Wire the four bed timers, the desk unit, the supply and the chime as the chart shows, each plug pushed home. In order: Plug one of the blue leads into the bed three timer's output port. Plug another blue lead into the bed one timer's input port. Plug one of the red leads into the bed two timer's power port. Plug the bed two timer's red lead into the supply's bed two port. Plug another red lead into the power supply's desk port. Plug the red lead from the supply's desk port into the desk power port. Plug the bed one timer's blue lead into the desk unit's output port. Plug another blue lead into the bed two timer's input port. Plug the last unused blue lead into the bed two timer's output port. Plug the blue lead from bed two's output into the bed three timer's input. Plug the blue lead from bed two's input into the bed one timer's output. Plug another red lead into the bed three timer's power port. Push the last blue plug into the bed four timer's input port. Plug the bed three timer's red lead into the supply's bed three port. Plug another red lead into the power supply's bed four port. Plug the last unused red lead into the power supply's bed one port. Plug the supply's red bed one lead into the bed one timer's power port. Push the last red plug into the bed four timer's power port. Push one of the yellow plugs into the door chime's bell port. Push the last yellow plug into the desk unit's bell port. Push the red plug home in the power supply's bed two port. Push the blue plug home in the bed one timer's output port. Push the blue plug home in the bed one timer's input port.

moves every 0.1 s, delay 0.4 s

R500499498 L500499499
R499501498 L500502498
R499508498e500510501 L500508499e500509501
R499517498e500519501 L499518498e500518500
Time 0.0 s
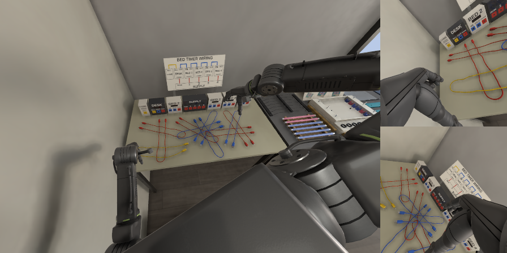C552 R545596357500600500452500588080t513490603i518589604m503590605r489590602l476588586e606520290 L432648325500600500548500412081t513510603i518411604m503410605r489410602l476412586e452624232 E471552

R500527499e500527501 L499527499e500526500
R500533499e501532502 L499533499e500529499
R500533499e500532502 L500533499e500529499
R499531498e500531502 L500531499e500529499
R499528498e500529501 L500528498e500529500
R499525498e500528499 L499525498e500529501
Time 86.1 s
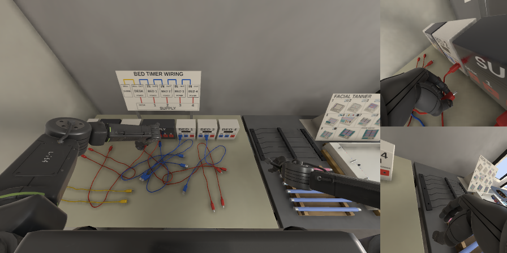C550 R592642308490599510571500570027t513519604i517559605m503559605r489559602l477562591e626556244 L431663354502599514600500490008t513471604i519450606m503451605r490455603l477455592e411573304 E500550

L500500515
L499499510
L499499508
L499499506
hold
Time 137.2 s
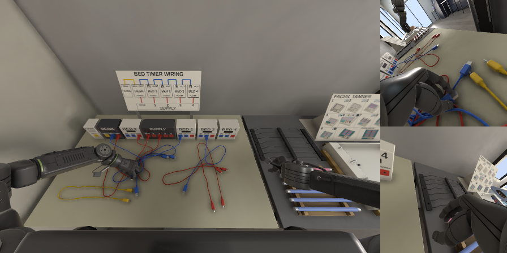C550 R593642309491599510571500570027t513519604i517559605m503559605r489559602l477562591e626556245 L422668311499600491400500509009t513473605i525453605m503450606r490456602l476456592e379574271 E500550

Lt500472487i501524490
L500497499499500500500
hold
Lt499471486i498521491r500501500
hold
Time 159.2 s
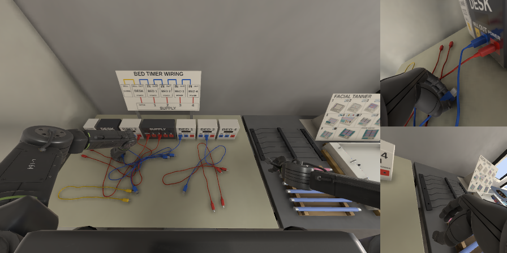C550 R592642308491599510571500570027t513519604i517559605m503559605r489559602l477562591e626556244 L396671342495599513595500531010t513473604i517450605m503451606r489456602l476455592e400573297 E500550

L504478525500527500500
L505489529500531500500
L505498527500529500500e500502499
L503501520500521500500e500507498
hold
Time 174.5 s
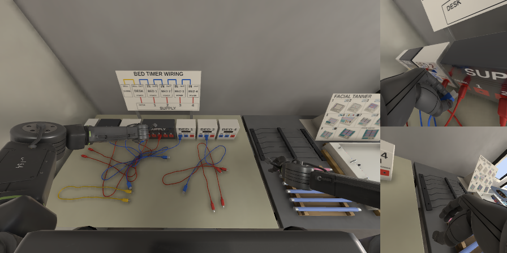C550 R592642308490599510571500570027t513519604i517559605m503559605r489559602l477562591e626556244 L425657360508599512585500448010t514472604i514450606m503451605r490450601l476456592e399570297 E500550

L489506493e501504499
Lt500473487i503520492m501507497
hold
hold
hold
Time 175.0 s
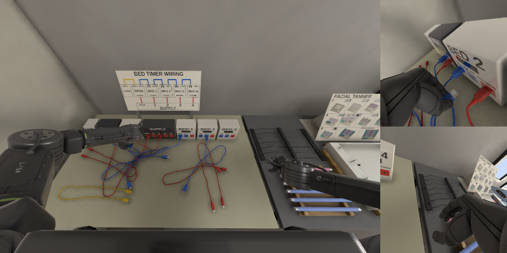C550 R593642308491599510571500570027t513519604i517559605m503559605r489559602l477562591e626556244 L408662354502599514599500488009t515472604i514449606m503451605r490450601l476456592e397573294 E500550

L500500503502502501500
L500500507503504503500
L500500511505507505500
L500500514506508506500t499474488
L500500514506509506500
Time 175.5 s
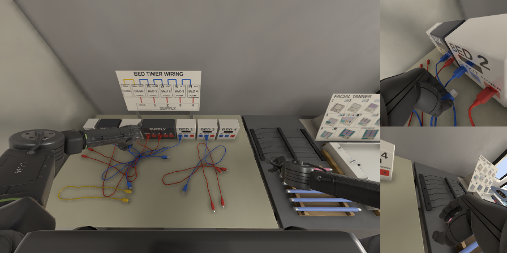C550 R592642308491599510571500570027t513519604i517559605m503559605r489559602l477562591e626556244 L407662353501599514599500490009t515472604i513449606m503451605r490450601l476456592e397574294 E500550

L500500513506508506500
L500501511505506505500
L500502507504505503500
L500501504
hold
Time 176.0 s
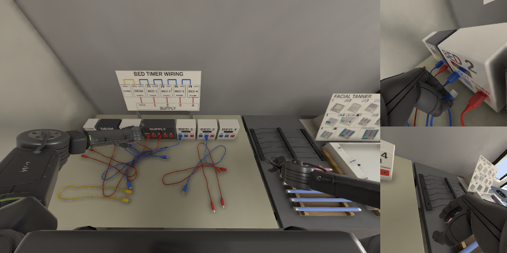C550 R592642308491599510571500570027t513519604i517559605m503559605r489559602l477562591e626556244 L407663358496598520598508481009t515472604i513449606m503451605r490450601l476456592e399575295 E500550

hold
L499500499501500500500
hold
hold
Lt498474488i503521491
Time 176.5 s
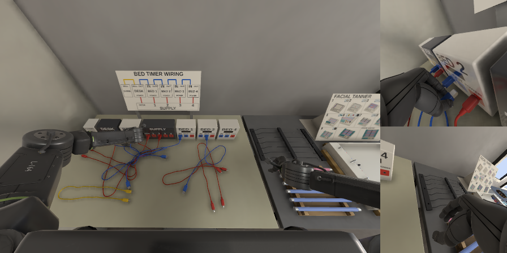C550 R592642308491599510571500570027t513519604i517559605m503559605r489559602l477562591e626556244 L407663361494597525596512476009t515472604i513449606m503451605r490450601l476456592e401576296 E500550

hold
hold
Li497519492m500509496
L499499500t504474488m500511495
hold
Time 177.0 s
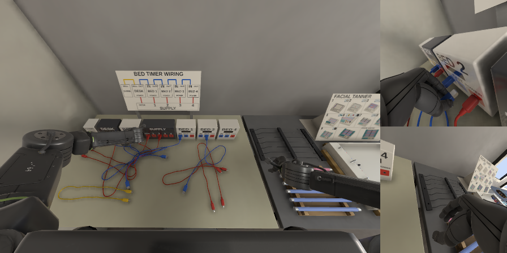C550 R592642308491599510571500570027t513519604i517559605m503559605r489559602l477562591e626556244 L407663361494597525596512476010t514472604i517449606m504450605r490450601l476456592e400576296 E500550

hold
Lt506473488i503520492m501509496
hold
hold
hold
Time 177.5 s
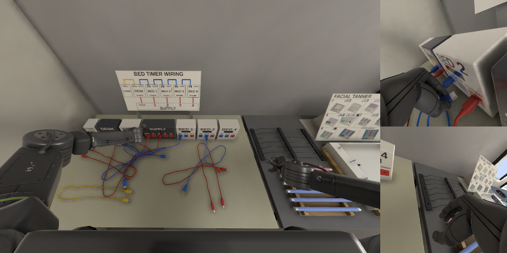C550 R592642308491599510571500570027t513519604i517559605m503559605r489559602l477562591e626556244 L407663361494597525596512476010t510472604i513450606m503450605r490449601l476456592e401576296 E500550

hold
hold
Lt505472487i494519491m500510495
hold
Lt507472487
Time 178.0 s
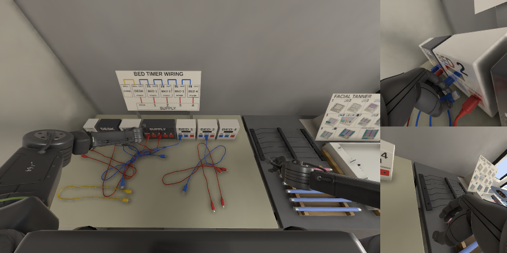C550 R592642308490599510571500570027t513519604i517559605m503559605r489559602l477562591e626556244 L407663361494597525596512476010t512473604i523451606m504449606r490450601l476456592e401576296 E500550

hold
Li500519492m500507497
hold
Lt500472487i499520491m500505498
Li492522489
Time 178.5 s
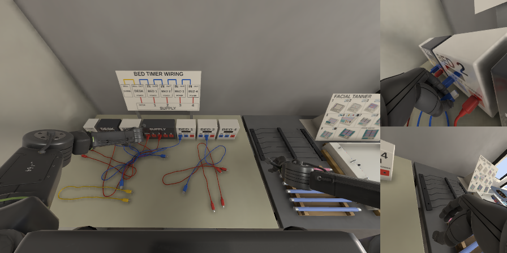C550 R592642308491599510571500570027t513519604i517559605m503559605r489559602l477562591e626556244 L407663361494597525596512476010t515473604i516450606m504451604r490450601l476456592e401576296 E500550

Li493522489m500508496
Li499520491
L499499500499495499500
L499498502498489498500
L499498505498487497500i504518493m500505498
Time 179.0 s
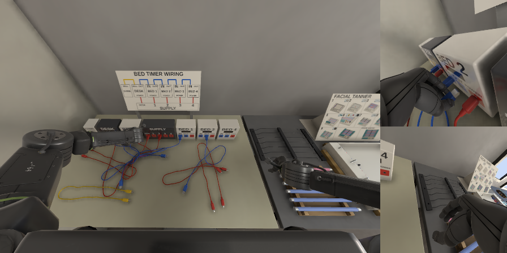C550 R592642308491599510571500570027t513519604i517559605m503559605r489559602l477562591e626556244 L407663361494597525596512476010t517473604i518450606m504451605r490450601l476456592e401576296 E500550

L500499508498489497500t498473488
L500499509499493498500t497474488i502520492
L500499508i495523489m501508496
L499499507i493523488
L499499506
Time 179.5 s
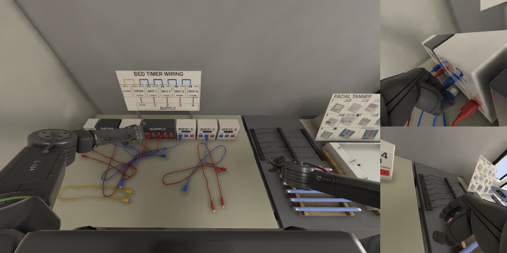C550 R592642308491599510571500570027t513519604i517559605m503559605r489559602l477562591e626556244 L407663362494597523599510486009t519472604i518449607m503452604r490450601l476456592e402577297 E500550

L499499505t502472487i497521490
Lt504472487i498520491
Li499519492
hold
Lt507472487i501518493
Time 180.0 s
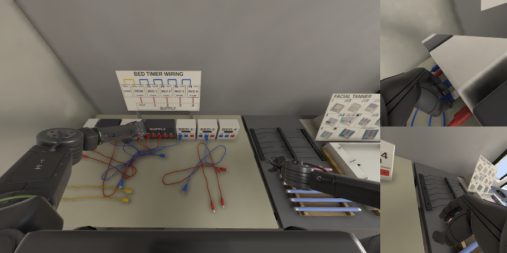C550 R592642309491599510571500570027t513519604i517559605m503559605r489559602l477562591e626556245 L407663365494597522599508490010t513473604i518451606m504450605r490450601l476456592e406578299 E500550

L499500500i503516494
hold
Li500520491m500507497
Li501519492
hold
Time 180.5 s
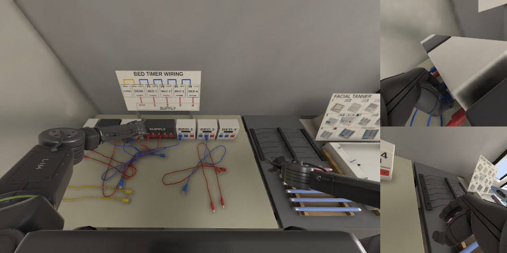C550 R592642309490599510571500570027t513519604i517559605m503559605r489559602l477562591e626556244 L407663366494597522599508490010t514473604i516450606m504451605r490450601l476456592e406578299 E500550

L498500500t505465481i502522490m500509496r500502500
L498499502t505463479
L498499505i502523489m500510495e507499505
L499499507i500525487r500502500
L500499508
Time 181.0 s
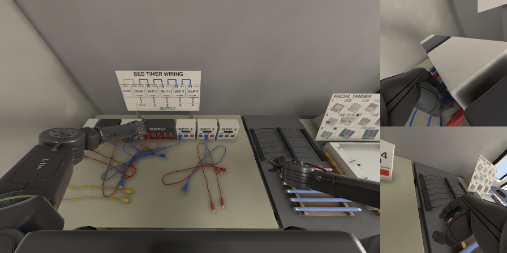C550 R592642308490599510571500570027t513519604i517559605m503559605r489559602l477562591e626556244 L407663366494597522599508490010t515473604i514450606m504451605r490450601l476456592e406578299 E500550

L500499508
Lt506463478i501524488r500502500
L499499505
hold
Lm501511495r500503499
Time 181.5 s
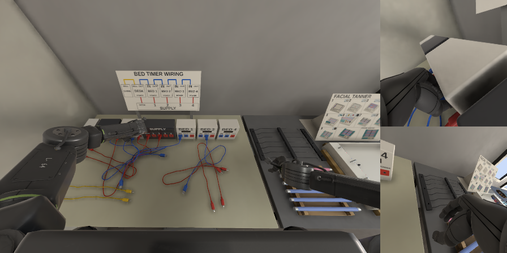C550 R592642309490599510571500570027t513519604i517559605m503559605r489559602l477562591e626556245 L407663368494597522599508490009t514473604i516450606m503451605r490453601l476456592e408578301 E500550

hold
hold
L499499500t504478491i501514495m500506497r500501500
L499499498500500499500t500498500i500501500m500501500r500499500
Lt500501500i500499500m500499500r500498500l500499500
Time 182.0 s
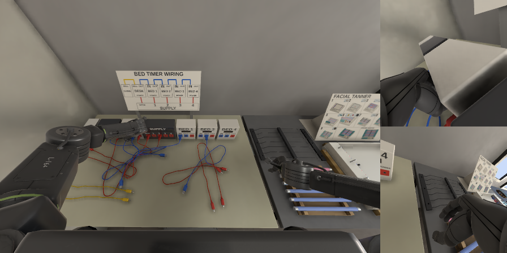C550 R592642309490599510571500570027t513519604i517559605m503559605r489559602l477562591e626556245 L407663370494597521599508490009t513472604i515450606m503451605r489454601l476456592e410578301 E500550

L500499498499500499500t500501500i500499500m500499500r500497500l500498500
L500499498499500499500t500501499i500498499m500498499r500497500l500497500
L500498499499500499500t500502499i500498499m500497499r500497500l500496500
L499495498499500498500t500507500i500492499m500491500r500491501l500489500
L499491498i502492499m500489500r500490501l500489500
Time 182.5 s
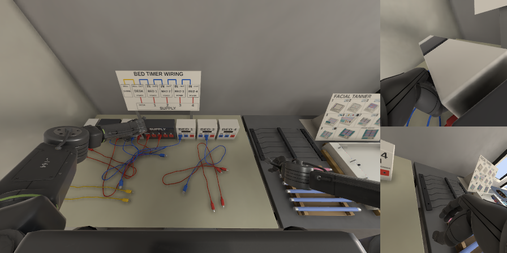C550 R592642309490599510571500570027t513519604i517559605m503559605r489559602l477562591e626556245 L407663369494598521599508490013t513475604i515448606m503450605r489453601l476456592e409578301 E500550

L500487497499501498500t500504501i502495500
L502483496499503499500i502499500m500498500l501493500
L509479493498511499500m500502500
L517476488498520499500i501501500m500503501
L528481481498531499500e472478487
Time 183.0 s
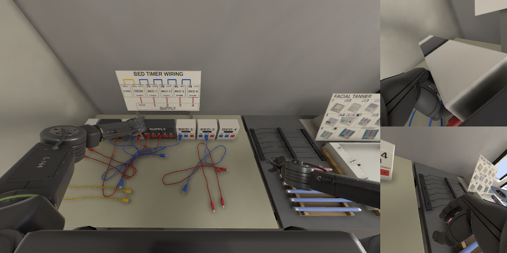C550 R592642308490599510571500570027t513519604i517559605m503559605r489559602l477562591e626556244 L407661368496598520599506490028t513481604i516440605m503440605r489443602l476444592e408577300 E500550

L536488476499540499500e472480485
L542495472498546499500e474484483
L544498470498550499500e477489483
L546499470498551499500e480490484
L546500469498552499500e484490487
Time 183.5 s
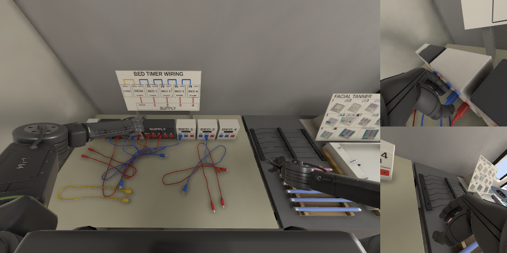C550 R592642308490599510571500570027t513519604i517559605m503559605r489559602l477562591e626556244 L413654365501598518595505468028t513481605i518441605m503441606r489441602l477439592e400571297 E500550

L547500470498552499500e488492490
L547503470498551500500e492492494
L544510471498549500500e496502495
L541519473498545500500e500510497
L532523478498536500500
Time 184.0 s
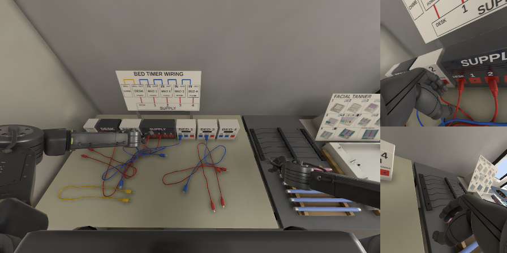C550 R592642309490599510571500570027t513519604i517559605m503559605r489559602l477562591e626556245 L431653354512599511554503416027t513481605i518441605m503441606r489441602l477439592e391566292 E500550

L524522485499527500500
L514515491
L507508495500508500500
hold
hold
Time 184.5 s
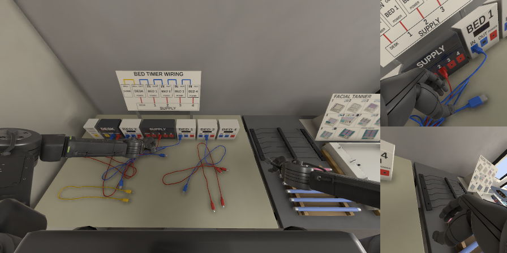C550 R592642309491599510571500570027t513519604i517559605m503559605r489559602l477562591e626556245 L447658343514599500497500400027t513481605i518441605m503441606r489441602l477439592e389566290 E500550

hold
L505503498
L511507497
L516513496
L517517496
L514520496
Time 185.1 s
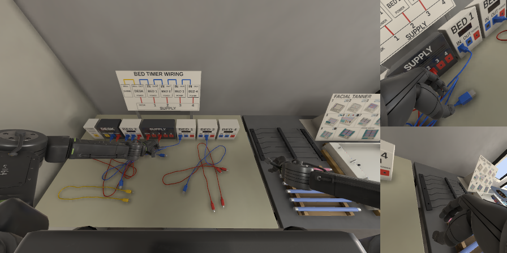C550 R592642309491599510571500570027t513519604i517559605m503559605r489559602l477562591e626556245 L449661342514599498487500401027t513481605i518441605m503441606r489441602l477439592e391569290 E500550

L509521497500501500500
L505518498
L502514499e508508504
hold
hold
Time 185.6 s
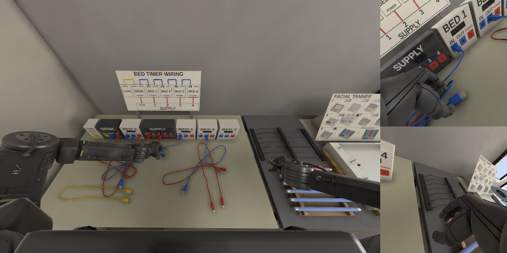C550 R592642309491599510571500570027t513519604i517559605m503559605r489559602l477562591e626556245 L454666341514599498487500401027t513481605i518441605m503441606r489441602l477439592e394573292 E500550

hold
L499500499
hold
Lm500499500
L499499499
